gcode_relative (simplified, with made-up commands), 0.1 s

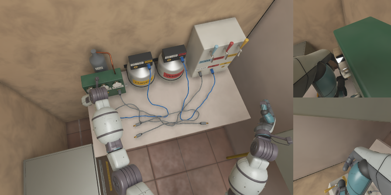R 697 -122 358, 95 19 25, 31 -61 -73, 17, tips 24 32 133, 25 85 136, 9 54 93. L 726 790 66, 31 -15 -94, 30 -92 24, 2, tips 24 -42 133, 35 -72 137, 9 -56 79. Base. Camera 312 420 1243, 36 3 -93, 9 -100 0

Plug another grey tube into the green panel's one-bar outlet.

T1 G91 G1 X0.0 Y0.0 Z0.0 A0.0 B0.0 C0.0 S17.0
T2 G91 G1 X0.0 Y0.0 Z0.0 A0.0 B0.0 C0.0 S0.0
T2 M100 (thumb) 1.5 -0.5 0.0
M100 (base) 0.2 0.2 -0.1
